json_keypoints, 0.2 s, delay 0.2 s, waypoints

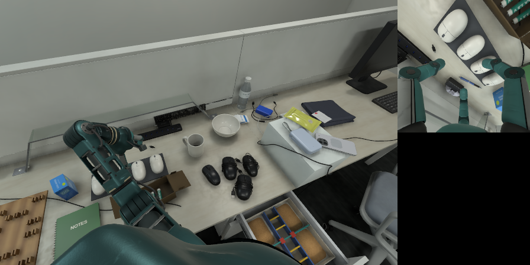R 193 519 893, 8 17 -98, -99 12 -6, 83, tips 0 -50 152, 43 25 153, -43 25 152. Base. Head 41 49. Camera 89 51 1471, 49 43 -76, 66 -75 0
{"arm": {"points": [182.5, 498.6, 1010.5, 243.4, 513.1, 896.0, 141.6, 525.8, 889.6], "thumb": [0.0, -50.1, 152.4], "index": [42.7, 24.6, 152.8], "middle": [-43.0, 24.8, 152.4]}, "base": [0.0, 0.0, 0.000], "head": [0.718, 0.858]}

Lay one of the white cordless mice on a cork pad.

{"arm": {"points": [181.7, 498.6, 1010.3, 242.6, 513.7, 895.7, 140.5, 525.6, 889.3], "thumb": [0.0, -49.7, 152.4], "index": [42.6, 24.5, 152.8], "middle": [-42.8, 24.3, 152.4]}, "base": [-16.6, 1.3, -0.167]}
